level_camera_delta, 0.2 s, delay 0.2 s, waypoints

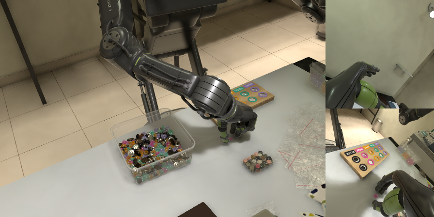R 128 581 597, -1 100 0, 73 1 69, 21, tips 16 29 125, 24 65 125, 7 65 125, -10 40 66, -22 39 59. L 293 212 619, -79 11 -60, -57 22 79, 96, tips 15 12 123, 21 -106 124, 4 -106 125, -13 -107 122, -28 -104 102. Camera 602, -5 62 78, 100 9 0

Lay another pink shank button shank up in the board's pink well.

R494475495500500500501t500500500i500500500r500500500l500500500 L500500500500500500500
